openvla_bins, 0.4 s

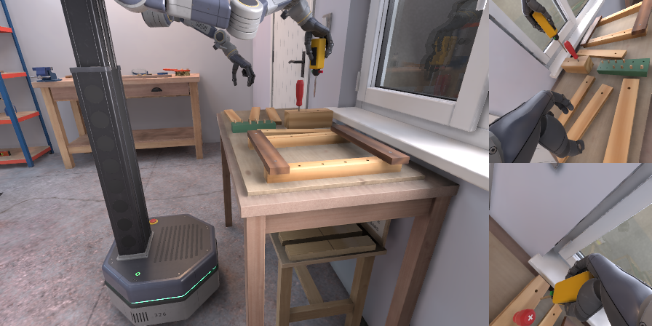R 283 -418 1011, 10 94 31, 95 -19 26, 36, tips 2 16 123, 21 65 125, 5 70 125, -12 72 122, -27 65 109. L -10 -396 1278, 2 92 39, -90 -16 42, 60, tips 15 -9 125, 23 -84 126, 6 -84 125, -10 -40 66, -22 -39 59. Base. Camera 1065, -2 -92 -39

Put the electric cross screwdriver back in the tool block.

148 146 154 128 157 140 56 128 128 128 128 128 128 128 128 128 128 128 128 128 128 128 128 128 128 128 128 128 162 128 128 128 128 128 128 128 128 128 128 128 128 128 128 128 128 128 128
